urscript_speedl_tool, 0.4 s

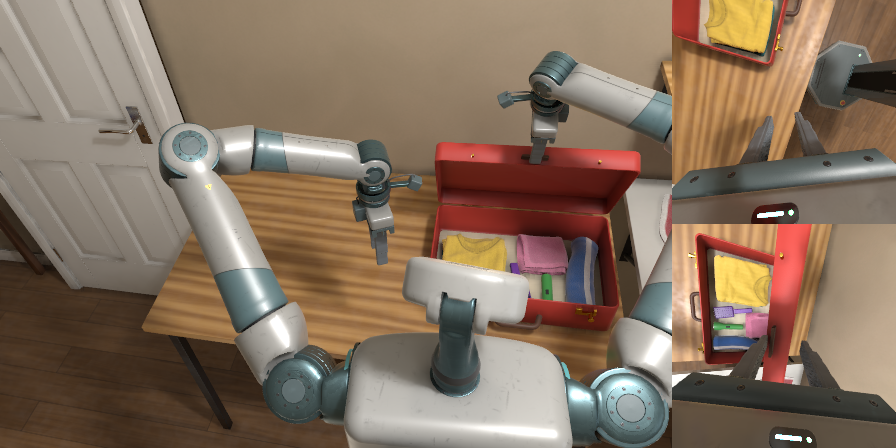R 364 866 1036, 8 93 35, 21 -36 91, 61. L -13 969 840, 0 100 0, 20 0 -98, 40. Base. Camera 2050, -8 72 69, 99 11 0

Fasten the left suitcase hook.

speedl(in_tool([0.000, -0.108, 0.016, -0.17, 0.00, 0.00]), a=5) # right
rq_move(87) # right
speedl(in_tool([0.000, 0.000, 0.000, 0.00, 0.00, 0.00]), a=5) # left
rq_move(175) # left
set_base([0.000, 0.000, 0.000])
